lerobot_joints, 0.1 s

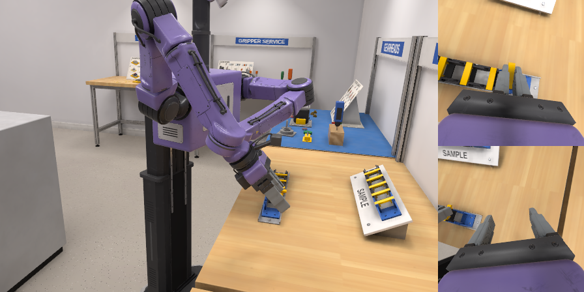R joints 163 24 -16 125 64 -27 70, 488 -292 160, 49 41 -77, 64 -77 0, 75. L joints 95 -4 71 108 15 124 91, 398 -59 80, 62 23 -75, 34 -94 -1, 14. Torso joints 741. Base. Camera 775 -1033 537, -50 81 -30, 85 53 2
{"right_j1.pos": 163.3, "right_j2.pos": 23.5, "right_j3.pos": -16.4, "right_j4.pos": 125.1, "right_j5.pos": 63.5, "right_j6.pos": -27.3, "right_j7.pos": 69.9, "right_grip.pos": 80, "left_j1.pos": 94.7, "left_j2.pos": -4.4, "left_j3.pos": 70.9, "left_j4.pos": 107.7, "left_j5.pos": 15.5, "left_j6.pos": 123.5, "left_j7.pos": 91.4, "left_grip.pos": 15, "t1.pos": 741.3, "forward.pos": 0.0, "left.pos": 0.0, "turn_left.pos": 0.0}

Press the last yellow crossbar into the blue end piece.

{"right_j1.pos": 163.2, "right_j2.pos": 23.5, "right_j3.pos": -16.4, "right_j4.pos": 125.1, "right_j5.pos": 63.5, "right_j6.pos": -27.3, "right_j7.pos": 69.9, "right_grip.pos": 80, "left_j1.pos": 93.1, "left_j2.pos": -7.5, "left_j3.pos": 70.6, "left_j4.pos": 105.2, "left_j5.pos": 14.5, "left_j6.pos": 122.1, "left_j7.pos": 91.4, "left_grip.pos": 0, "t1.pos": 741.3, "forward.pos": 0.0, "left.pos": 0.0, "turn_left.pos": 0.0}
